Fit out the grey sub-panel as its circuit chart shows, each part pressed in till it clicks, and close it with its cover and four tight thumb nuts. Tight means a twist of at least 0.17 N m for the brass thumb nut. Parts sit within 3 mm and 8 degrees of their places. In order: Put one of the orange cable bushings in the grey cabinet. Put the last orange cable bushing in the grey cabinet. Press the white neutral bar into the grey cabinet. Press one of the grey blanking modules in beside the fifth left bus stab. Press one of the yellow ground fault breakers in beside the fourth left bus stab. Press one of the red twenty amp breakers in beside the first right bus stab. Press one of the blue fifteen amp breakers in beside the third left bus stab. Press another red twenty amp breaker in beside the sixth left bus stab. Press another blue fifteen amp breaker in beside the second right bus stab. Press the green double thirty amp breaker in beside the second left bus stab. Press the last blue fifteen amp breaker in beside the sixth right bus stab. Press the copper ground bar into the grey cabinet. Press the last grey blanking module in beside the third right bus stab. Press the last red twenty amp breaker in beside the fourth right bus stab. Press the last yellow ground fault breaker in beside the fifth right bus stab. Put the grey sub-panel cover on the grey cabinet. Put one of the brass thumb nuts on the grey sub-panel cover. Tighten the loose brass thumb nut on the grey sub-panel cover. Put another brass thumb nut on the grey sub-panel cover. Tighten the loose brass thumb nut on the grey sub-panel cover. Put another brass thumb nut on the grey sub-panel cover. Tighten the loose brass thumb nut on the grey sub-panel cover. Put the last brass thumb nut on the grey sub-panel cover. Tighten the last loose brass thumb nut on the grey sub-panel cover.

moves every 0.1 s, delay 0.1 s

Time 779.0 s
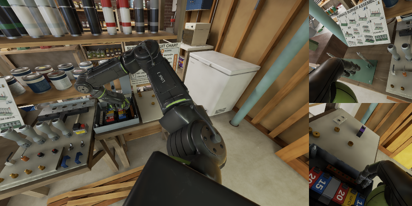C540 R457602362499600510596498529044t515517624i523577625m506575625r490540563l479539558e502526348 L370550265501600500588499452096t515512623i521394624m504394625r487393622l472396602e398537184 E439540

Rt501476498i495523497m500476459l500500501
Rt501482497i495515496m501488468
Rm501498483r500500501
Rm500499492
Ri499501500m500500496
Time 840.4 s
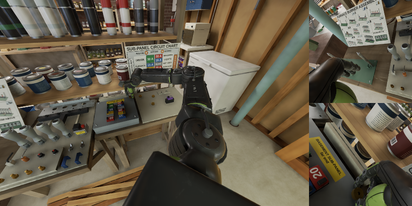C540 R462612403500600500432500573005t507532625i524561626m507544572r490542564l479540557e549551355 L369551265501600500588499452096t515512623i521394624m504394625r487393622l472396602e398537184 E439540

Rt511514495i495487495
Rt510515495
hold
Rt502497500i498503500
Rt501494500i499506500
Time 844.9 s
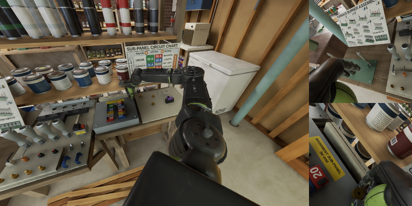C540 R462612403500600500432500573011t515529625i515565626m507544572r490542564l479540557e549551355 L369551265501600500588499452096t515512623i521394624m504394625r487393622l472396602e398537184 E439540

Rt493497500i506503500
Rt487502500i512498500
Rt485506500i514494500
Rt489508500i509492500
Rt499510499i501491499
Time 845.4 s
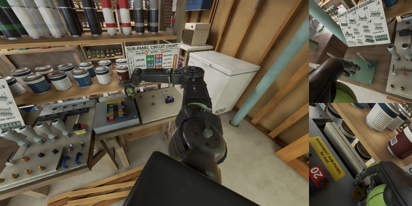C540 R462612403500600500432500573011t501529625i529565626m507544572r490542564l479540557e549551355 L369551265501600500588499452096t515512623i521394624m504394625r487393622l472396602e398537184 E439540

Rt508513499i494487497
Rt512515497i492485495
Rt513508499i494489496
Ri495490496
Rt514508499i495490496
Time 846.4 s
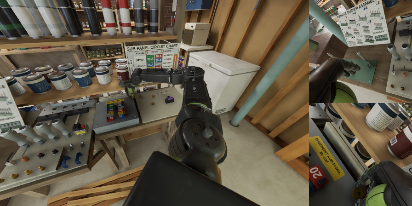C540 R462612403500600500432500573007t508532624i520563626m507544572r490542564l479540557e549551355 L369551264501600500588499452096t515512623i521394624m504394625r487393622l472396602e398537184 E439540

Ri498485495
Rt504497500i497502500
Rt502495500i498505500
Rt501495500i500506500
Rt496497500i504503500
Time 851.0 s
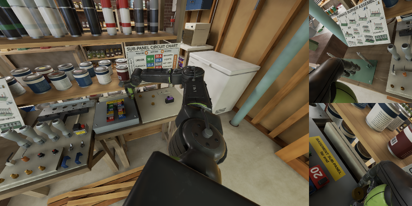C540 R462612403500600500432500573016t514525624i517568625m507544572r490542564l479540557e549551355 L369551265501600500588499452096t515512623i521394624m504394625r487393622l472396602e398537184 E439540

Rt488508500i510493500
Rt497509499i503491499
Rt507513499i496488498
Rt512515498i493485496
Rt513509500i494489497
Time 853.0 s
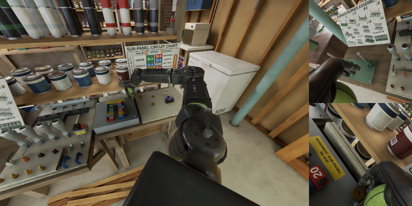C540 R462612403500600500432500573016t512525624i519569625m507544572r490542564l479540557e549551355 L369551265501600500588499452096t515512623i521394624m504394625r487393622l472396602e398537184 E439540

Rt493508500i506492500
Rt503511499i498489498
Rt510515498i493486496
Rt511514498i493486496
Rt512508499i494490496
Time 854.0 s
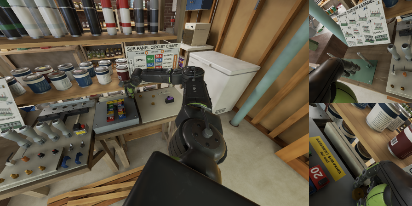C540 R462612403500600500431500573003t503534624i524560626m507544572r490542564l479540557e549551355 L369551265501600500588499452096t515512623i521394624m504394625r487393622l472396602e398537184 E439540

Rt515512496i494488495
Rt515513496
hold
Rt508496500i497504500
Rt506494500i498506500
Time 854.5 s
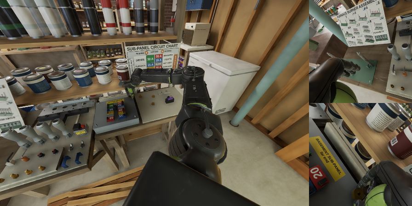C540 R462612403500600500431500573008t510531624i516563625m507544572r490542564l479540557e549551355 L369551265501600500588499452096t515512623i521394624m504394625r487393622l472396602e398537184 E439540

Rt503494500i501505500
Rt494497500i506502500
Rt488502500i512498500
Rt486507500i514494500
Rt490508500i509493500
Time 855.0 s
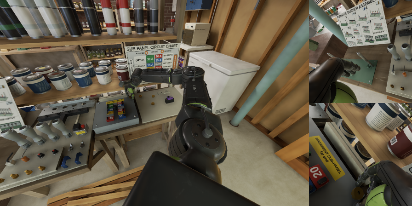C540 R462612403500600500432500573014t505526624i525567625m507544572r490542564l479540557e549551355 L369551265501600500588499452096t515512623i521394624m504394625r487393622l472396602e398537184 E439540

Rt499510500i501491499
Rt508513499i495488497
Rt512515498i493486496
Rt512508499i494490497
Rt513508499
Ri494490496
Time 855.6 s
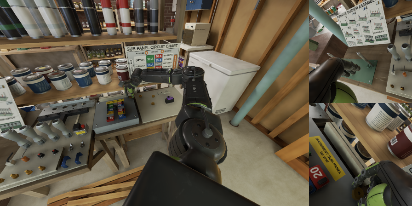C540 R462612403500600500432500573000t501536624i527558625m507544572r490542564l479540557e549551355 L369551265501600500588499452096t515512623i521394624m504394625r487393622l472396602e398537184 E439540

Rt514509498i494490496
Rt514509497i493490495
Rt515510496
Rt516512496i495489495
Ri496488495
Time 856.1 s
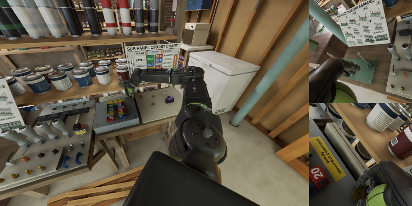C540 R462612403500600500431500573005t504533623i521561625m507544572r490542564l479540557e549551355 L369551265501600500588499452096t515512623i521394624m504394625r487393622l472396602e398537184 E439540

hold
Rt511512497i499489496
Rt509503499i499497499
Rt507494500i499505500
Rt506493501i498506501
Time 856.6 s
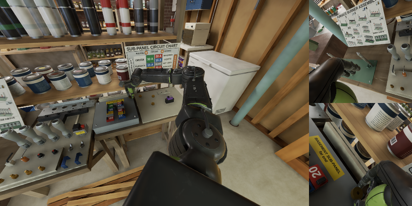C540 R462612403500600500432500573008t510531624i516564625m507544572r490542564l479540557e549551355 L369551264501600500588499452096t515512623i521394624m504394625r487393622l472396602e398537184 E439540

hold
hold
Ri500502500
Ri500499500
Ri500501500
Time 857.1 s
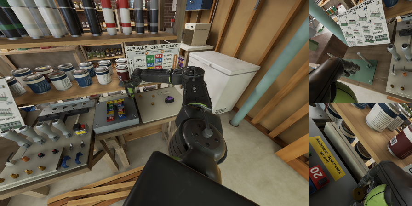C540 R462612403500600500432500573016t515525625i515568626m507544572r490542564l479540557e549551355 L369551265501600500588499452096t515512623i521394624m504394625r487393622l472396602e398537184 E439540

Ri500502500m500500502r500499501l500500502
hold
Rt500497500i500504500r500499501
Ri500504500r500499501l500499501
R500500499i500504500
Rt500497500i500501500r500500501
hold
R501501498i500499500
hold
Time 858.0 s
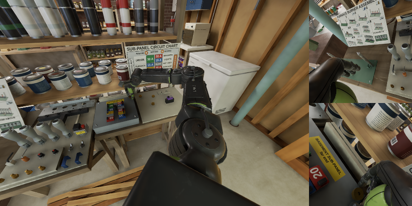C540 R462612403500600500432500573020t515523624i515572625m507544574r490540566l478539560e549551355 L369551265501600500588499452096t515512623i521394624m504394625r487393622l472396602e398537184 E439540

R501498499
hold
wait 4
Rt500505500i499495500
R501499499
Rt500505500i500495500
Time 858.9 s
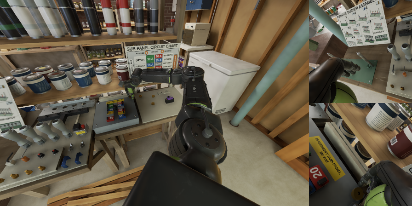C540 R462612403500600500432500573019t515523624i515569626m507544574r490540566l478539560e549551355 L369551265501600500588499452096t515512623i521394624m504394625r487393622l472396602e398537184 E439540

Rt500504500i500497500
Rt500504500i500499500
Rt500504500
R501500498t500505500
hold
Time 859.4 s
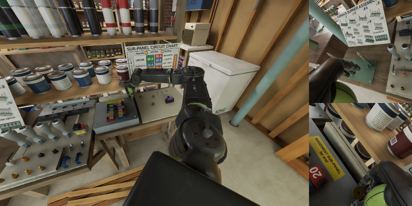C540 R462612403500600500432500573013t515528625i515568626m507544574r490540566l478539560e549551355 L369551265501600500588499452096t515512623i521394624m504394625r487393622l472396602e398537184 E439540

R500501499t500501499i501496499
R500501499t500506498i501491498m500500499r500500499l501501499
Rt501507498i502490498m500500497r500500497l501501498
Rl501500497
Rm500500497r500500497l500500497
Ri501491498m500500497
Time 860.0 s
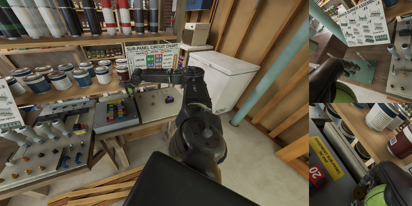C540 R462612403500600501432499573012t515529624i515568626m507544571r490540563l479539557e549551355 L369551265501600500588499452096t515512623i521394624m504394625r487393622l472396602e398537184 E439540

Rr500501498
R500500498
hold
Rt500508498i501492498m500500499r500501499l500501499
Rt500510498i501491498m500500498r500501498l500501498
Rt501511497i502490497m500500497r500501498
Rt501512497i502489497r500500498l500501498
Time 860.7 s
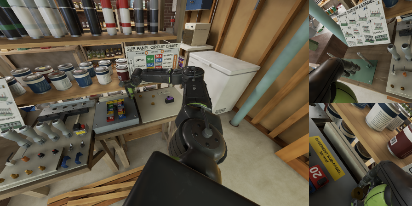C540 R462612403500600500432500573009t515530624i515564625m507544567r490542560l478540554e549551355 L369551265501600500588499452096t515512623i521394624m504394625r487393622l472396602e398537184 E439540

Rt501514496i502487496m500501498r500501498l500501498
hold
Rt501515496i502487496m500501498r500501498l500500498
hold
R501500499500503500500
R501501499500509500500
R500501499500512500500
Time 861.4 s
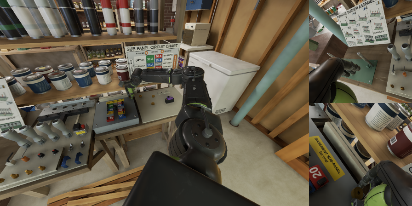C540 R462612403500600500433500574009t515530624i516564625m507545564r490543557l478541551e549551355 L369551265501600500588499452096t515512623i521394624m504394625r487393622l472396602e398537184 E439540

R501500499500513500500
R501500499500513500500
R501501499500513499500t504514496m500500499l501501500
R501501499500513499500
R502500499500513500500t507514496r499500499
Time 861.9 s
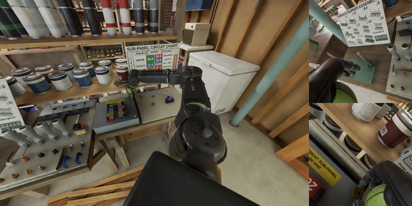C540 R462612403500600500452500588009t512531624i516564625m507545563r490543556l478541551e546551356 L369551265501600500588499452096t515512623i521394624m504394625r487393622l472396602e398537184 E439540

R502500499500513500500
R501501499500513499500
R501501498500513499500
R499500498500513500500t508514496
R499500498500510500500
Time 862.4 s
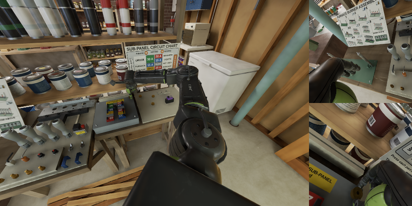C540 R462612403500600500473500596008t512531624i516563625m507545563r489543556l478542551e542550356 L369551265501600500588499452096t515512623i521394624m504394625r487393622l472396602e398537184 E439540

hold
Rt510514496i501488497
hold
Ri501489497e499505501
Rt504507499i500495499e499510501
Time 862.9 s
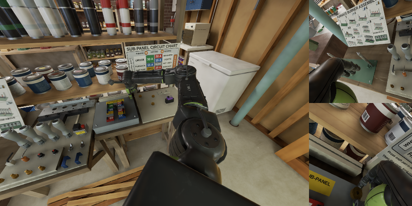C540 R462612403500600501481499598008t512531624i516563625m507545563r489543556l478542551e541550357 L369551265501600500588499452096t515512623i521394624m504394625r487393622l472396602e398537184 E439540

Rt499500500i500501500e499509501
Rt500498500i500503500e499513500 Le500501500
Rt501496500i500504500
hold
Ri500503500
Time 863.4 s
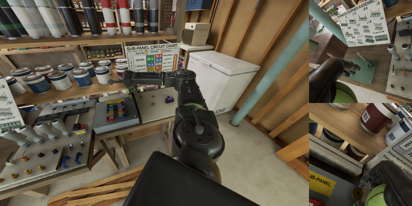C540 R462612403500600501482499598011t510529624i516565625m507545563r489543556l478542551e541555357 L369551265501600500588499452096t515512623i521394624m504394625r487393622l472396602e398537184 E439540

Rt501498500i500503500
Rt501498500
Ri500499500
Rt501497500
hold
Rt501497501
Rt501498501
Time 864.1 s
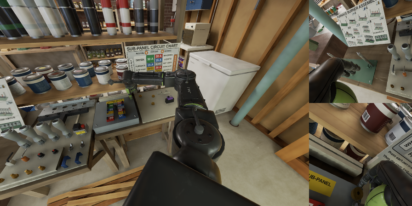C540 R462612403500600500482500598015t511526623i516567625m507545563r489543556l478542551e541555357 L369551265501600500588499452096t515512623i521394624m504394625r487393622l472396602e398537184 E439540

R500498499t505497501i499502500m500499503r500499502l500499502
R500500499t505498501i499502501m499499509r501498507l501498506
R500502499t504498501
R500503498t503499501m500499504l500499504
Rm500500502r500500502
Rm500500502r500500502l500500502
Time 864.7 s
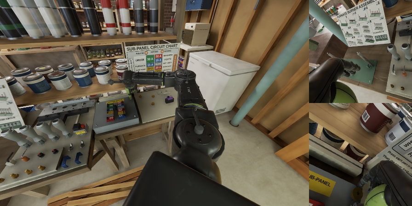C540 R462612404500600500482500598016t514525624i515569626m506543571r490541563l478540557e541555357 L369551265501600500588499452096t515512623i521394624m504394625r487393622l472396602e398537185 E439540

hold
Rm500500502r500500502
R499502498m500500502l500499501
R498499497t503500500i500497499r500499501
R497498496500500500500t501505500i500493500
Ri500494500
Rt500505500i500494500
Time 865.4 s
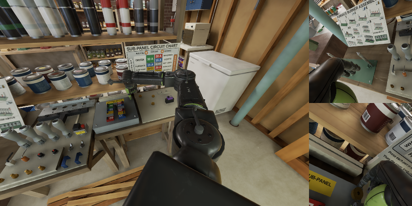C540 R462612403500600500482500598014t515526624i515567626m506543574r490540566l478539559e541555357 L369551265501600500588499452096t515512623i521394624m504394625r487393622l472396602e398537184 E439540

Rt500502500i501497499
Rt501512496i502484495m500500499r500500499l501500499
Rt503523492i505473490m500500497r500500497l501500497
Rt504530487i507466485
Rm500500497r500500497l501500497
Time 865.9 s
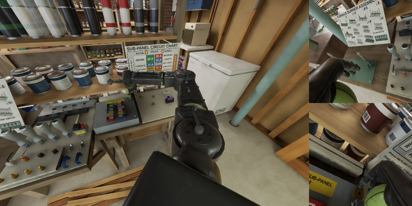C540 R462612403500600500482500598008t516531624i517563626m506544572r490540563l479539557e541555356 L369551265501600500588499452096t515512623i521394624m504394625r487393622l472396602e398537184 E439540

Rt502530487m500500497r500500497l501501497
Rt503530487m500500497
R500498498500503500500m500500497r500500497l500500498
R500498498500507500500t503529488i506468486m500500497l500500498
R501499498499513500500t504528488i506469486m500500497r499501497
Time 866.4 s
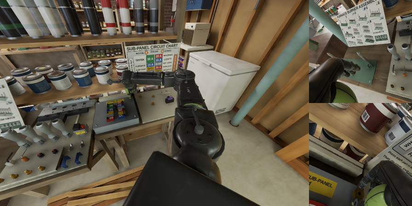C540 R461612402500600500485500599007t515531624i515563626m507544568r491540560l479540554e540555356 L369551264501600500588499452096t515512623i521394624m504394625r487393622l472396602e398537184 E439540

R501499498499517500500t505527489i506470487m500500497l500501498
R501499498500520499500t505526489m500500497
R501499498500521499500t507525490i505471488m500501498r500501499l500501499
R502499498499518499500i505472488r500501499
R502499497499514499500m500501499l500501499
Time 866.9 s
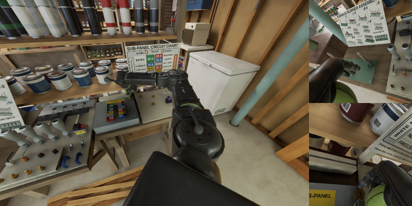C540 R461611403500600500520500598007t510531623i517563626m507545563r490541557l478541551e532556357 L370551264501600500588499452096t515512623i521394624m504394625r487393622l472396602e398537184 E439540

R502499497499510499500t511525491r500502499
hold
Rt513525490
R501499497500501500500
hold
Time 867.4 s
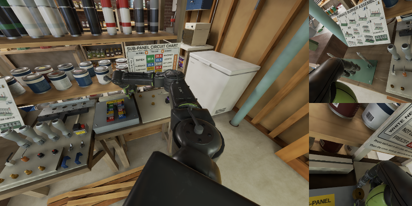C540 R462611403500600500528500596007t510532623i519563626m507545563r490543556l478542551e530556357 L370551264501600500588499452096t515512623i521394624m504394625r487393622l472396602e398537184 E439540

R501498498500500500500t514527489i502472487
hold
Rt515527490i502472488
R501498498
hold
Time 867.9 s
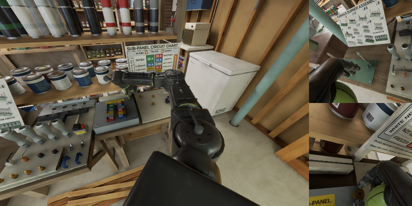C540 R461611403500600501527499596008t512531624i517563626m507545562r490543556l478542551e530556357 L370551264501600500588499452096t515512623i521394624m504394625r487393622l472396602e398537184 E439540

Rt514528489
hold
R500498499500500500500
hold
Rt515528488
hold
Rt512524491i502474489
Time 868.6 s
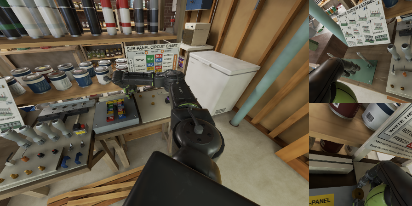C540 R461611403500600500527500596008t513531624i518563626m507545562r490543556l478542551e529556357 L369551265501600500588499452096t515512623i521394624m504394625r487393622l472396602e398537184 E439540

Rt502510497i500490497
Rt490489503i501502500
Rt490480506i501507501
R503498494t491478506i501508501
Rt489478504i500508501m500499504r500499504l500499503
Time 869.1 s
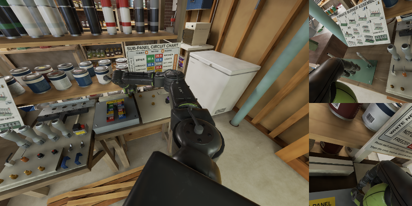C540 R461611403499600501527499596000t525542620i517563625m507545562r490543556l478542551e530556357 L370551264501600500588499452096t515512623i521394624m504394625r487393622l472396602e398537183 E439540

Rt491488501i499505500m500499506
Rt496497500i498502500m500500507r500498507l501498506
Rt500502500i498499500m500500506l500499503
Rm500500505r500501503
Rt501502500m500500502r500500502l500500502
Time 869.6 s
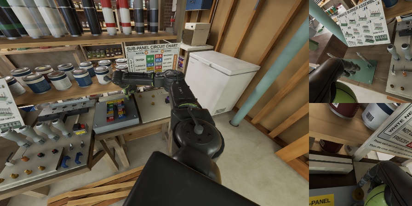C540 R461611403500600500527500596020t514522625i516570626m507544570r490541563l479539556e529556357 L370551265501600500588499452096t515512623i521394624m504394625r487393622l472396602e398537184 E439540

Ri500499499m499500502r500500502
Ri500498499r500499502
R500498499t501498500i500502500l500500502
R500488498500501500500m500500501
R502476498499500500500l501500501
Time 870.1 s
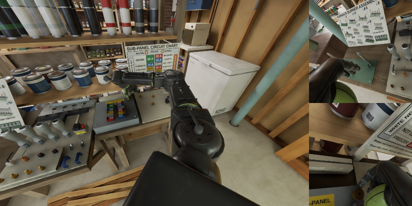C540 R461610403500600500528500596019t515523625i515570626m506544574r490541566l478539559e529556357 L370551265501600500588499452096t515512623i521394624m504394625r487393622l472396602e398537184 E439540

R512474509500488500500
R524478523501474501500
R533488532501469501500
R535498534500468501500
R528502527501474501500
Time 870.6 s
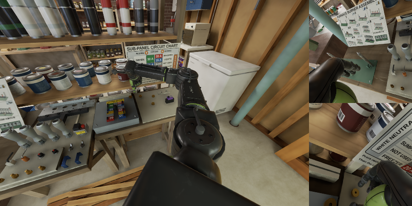C540 R472602413500600499492501600020t515522625i515571626m506544574r490541566l479539559e543554356 L370551265501600500588499452096t515512623i521394624m504394625r487393622l472396602e398537184 E439540

R519502519502483501500
R509500509501491500500
hold
hold
hold
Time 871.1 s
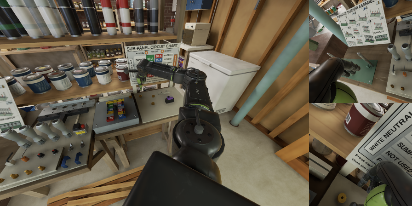C540 R479603421500600500469500595020t515522625i515571626m506544574r490541566l479539559e551554354 L369551264501600500588499452096t515512623i521394624m504394625r487393622l472396602e398537184 E439540

hold
R501499499
hold
R501499498
hold
hold
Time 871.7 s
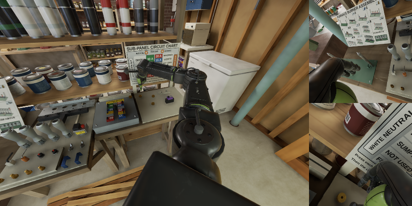C540 R479603421500600500469500595020t515522625i515571626m506544574r490541566l479539559e551554354 L369551264501600500588499452096t515512623i521394624m504394625r487393622l472396602e398537184 E439540

R498510499
R495522498
R495531498
R498535499
R500530499
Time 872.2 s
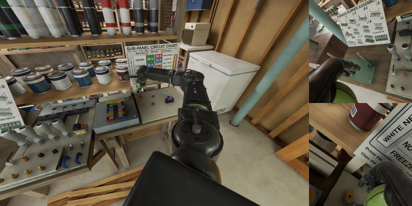C540 R478614420500600500469500595020t515522625i515571626m506544574r490541566l479539559e550555355 L369551265501600500588499452096t515512623i521394624m504394625r487393622l472396602e398537184 E439540

R500521499t500507500i500494500
R500510498t500511500
R500502498t500506500i500493500
Rt500505500i500493500
Rt500504498i500493498
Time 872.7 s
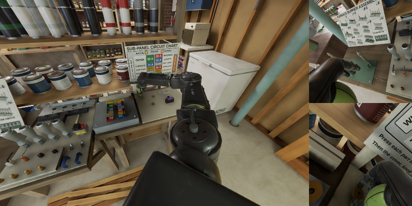C540 R477623420500600500469500595011t515529625i515566626m506544574r490541566l479539559e548558355 L369551264501600500588499452096t515512623i521394624m504394625r487393622l472396602e398537184 E439540

Rt501510497i502489496m500500497r500500497l500500498
Rt501514495i502486495
Rt501515496m500500497r500500497l500500497
Rt501511497i501491497m500500497r500500497
Rt501507499i501495499m500500497l501501498
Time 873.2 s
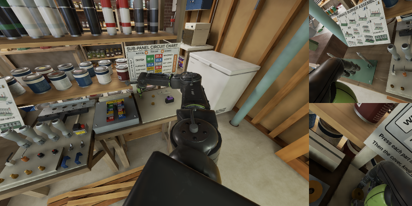C540 R477623420500600500469500595010t515529624i515563625m506544571r490540562l479540556e548558355 L369551264501600500588499452096t515512623i521394624m504394625r487393622l472396602e398537184 E439540

Rm500500497r500500497l501501498
Rm500500497l500500498
Rt501507498i500493498m500500497r499501498l500500498
R500497499
hold
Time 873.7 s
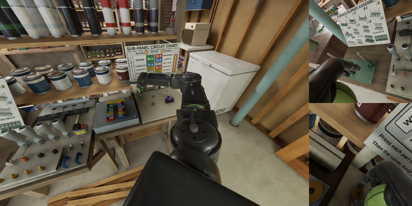C540 R477623420500600500469500595010t515530624i515565626m506544566r490541559l479540553e548558355 L369551264501600500588499452096t515512623i521394624m504394625r487393622l472396602e398537184 E439540

hold
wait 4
R501487499
R501474498
R501460498500499500500
R498452497500496500500e503489500
